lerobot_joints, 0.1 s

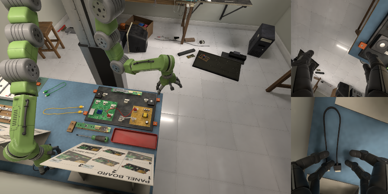R joints -16 54 7 10 24 -84 -159, 636 -40 21, 0 -1 -100, -94 -33 0, 44, tips 18 -30 130, 18 30 131, -18 22 147, -18 -21 146. L joints 72 -15 20 116 44 -146 91, 126 524 113, -17 20 -96, 34 -90 -25, 126, tips 18 74 147, 18 -74 147, -18 -74 147, -18 74 147. Torso joints 753. Base. Camera 689 450 825, -55 -8 -83, -15 99 1
{"right_j1.pos": -15.9, "right_j2.pos": 53.6, "right_j3.pos": 7.0, "right_j4.pos": 10.0, "right_j5.pos": 23.7, "right_j6.pos": -83.6, "right_j7.pos": -159.1, "right_grip.pos": 35, "right_thumb_x.pos": 18.4, "right_thumb_y.pos": -30.0, "right_thumb_z.pos": 130.4, "right_index_x.pos": 18.4, "right_index_y.pos": 30.2, "right_index_z.pos": 130.8, "right_middle_x.pos": -18.4, "right_middle_y.pos": 21.6, "right_middle_z.pos": 146.6, "right_ring_x.pos": -18.4, "right_ring_y.pos": -21.1, "right_ring_z.pos": 146.4, "left_j1.pos": 72.4, "left_j2.pos": -14.7, "left_j3.pos": 19.7, "left_j4.pos": 115.6, "left_j5.pos": 44.4, "left_j6.pos": -145.8, "left_j7.pos": 91.3, "left_grip.pos": 100, "left_thumb_x.pos": 18.4, "left_thumb_y.pos": 74.0, "left_thumb_z.pos": 146.6, "left_index_x.pos": 18.4, "left_index_y.pos": -74.1, "left_index_z.pos": 146.5, "left_middle_x.pos": -18.4, "left_middle_y.pos": -74.1, "left_middle_z.pos": 146.5, "left_ring_x.pos": -18.4, "left_ring_y.pos": 74.1, "left_ring_z.pos": 146.5, "t1.pos": 752.7, "forward.pos": 0.0, "left.pos": 0.0, "turn_left.pos": 0.0}

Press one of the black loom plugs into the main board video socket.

{"right_j1.pos": -15.6, "right_j2.pos": 51.7, "right_j3.pos": 6.0, "right_j4.pos": 14.1, "right_j5.pos": 24.9, "right_j6.pos": -85.3, "right_j7.pos": -158.8, "right_grip.pos": 35, "right_thumb_x.pos": 18.4, "right_thumb_y.pos": -30.0, "right_thumb_z.pos": 130.4, "right_index_x.pos": 18.4, "right_index_y.pos": 29.6, "right_index_z.pos": 130.2, "right_middle_x.pos": -18.4, "right_middle_y.pos": 21.5, "right_middle_z.pos": 146.6, "right_ring_x.pos": -18.4, "right_ring_y.pos": -21.3, "right_ring_z.pos": 146.5, "left_j1.pos": 72.4, "left_j2.pos": -15.6, "left_j3.pos": 21.1, "left_j4.pos": 114.7, "left_j5.pos": 43.8, "left_j6.pos": -144.9, "left_j7.pos": 90.7, "left_grip.pos": 100, "left_thumb_x.pos": 18.4, "left_thumb_y.pos": 74.0, "left_thumb_z.pos": 146.6, "left_index_x.pos": 18.4, "left_index_y.pos": -74.1, "left_index_z.pos": 146.5, "left_middle_x.pos": -18.4, "left_middle_y.pos": -74.1, "left_middle_z.pos": 146.5, "left_ring_x.pos": -18.4, "left_ring_y.pos": 74.1, "left_ring_z.pos": 146.5, "t1.pos": 753.7, "forward.pos": 0.1, "left.pos": 0.0, "turn_left.pos": 0.0}
